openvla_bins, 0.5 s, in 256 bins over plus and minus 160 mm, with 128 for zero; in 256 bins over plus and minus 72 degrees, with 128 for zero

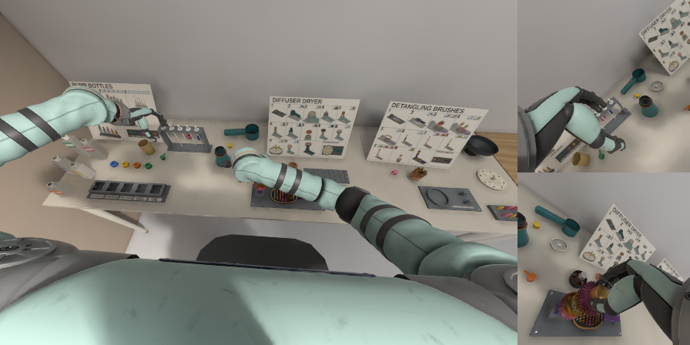R 7 -5 643, 0 52 85, 50 -74 45, 18, tips 12 24 104, 21 53 105, 5 55 105. L -345 -144 596, 19 53 82, -17 84 -51, 61, tips 13 -3 105, 18 -76 105, 3 -76 105. Base. Camera 773, 0 -52 -85

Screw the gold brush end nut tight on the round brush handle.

128 128 128 128 128 128 12 127 120 132 128 131 129 129 132 130 129 128 128 128 128 128 192 128 128 128 128 128 128 128 128 128 128 128 128
